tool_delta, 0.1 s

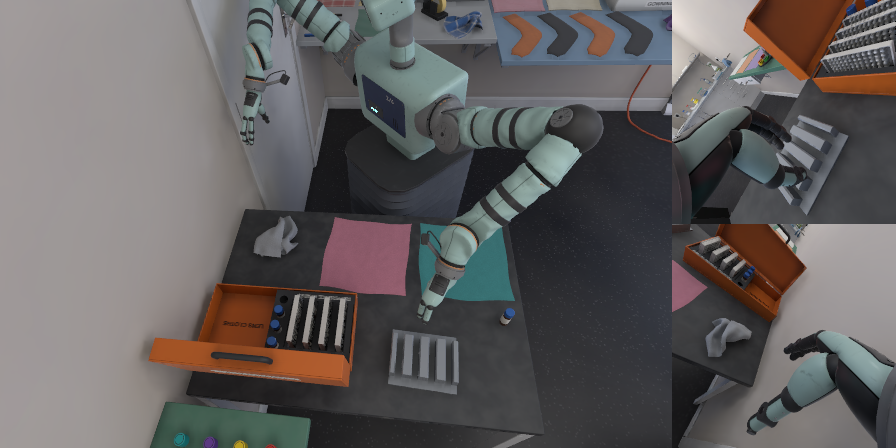R -288 737 894, 0 100 0, -42 0 -91, 81, tips 13 -10 103, 18 89 104, 3 90 105. L 149 874 380, -3 100 -3, 50 4 86, 36, tips 12 -15 104, 18 -63 106, 3 -64 105. Base. Camera 1010, -6 80 59, 100 8 0

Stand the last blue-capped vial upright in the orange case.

R500500500500500500500t500500500i500500500 L457528500499499489501t500500500i500500500m500500500
